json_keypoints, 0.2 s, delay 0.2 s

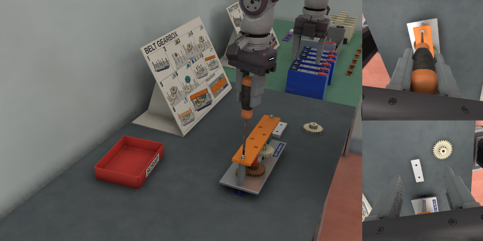R 346 -277 1081, 1 0 -100, -100 0 -1, 60. L 384 178 1120, 0 0 -100, 94 -34 0, 30. Base. Camera 127 1055 1541, 38 -79 -47, -90 -45 2
{"right": {"points": [345.2, -276.5, 1200.7, 386.4, -277.2, 1081.1, 305.9, -276.8, 1080.4]}, "left": {"points": [384.6, 177.4, 1239.7, 407.8, 169.1, 1119.7, 360.9, 186.3, 1119.8]}, "base": [0.0, 0.0, 0.000]}

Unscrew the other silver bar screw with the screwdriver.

{"right": {"points": [345.1, -276.6, 1200.8, 386.2, -277.1, 1081.1, 305.8, -276.7, 1080.5]}, "left": {"points": [384.7, 176.9, 1236.3, 403.6, 170.2, 1116.3, 365.3, 184.2, 1116.4]}, "base": [0.1, -0.1, 0.000]}
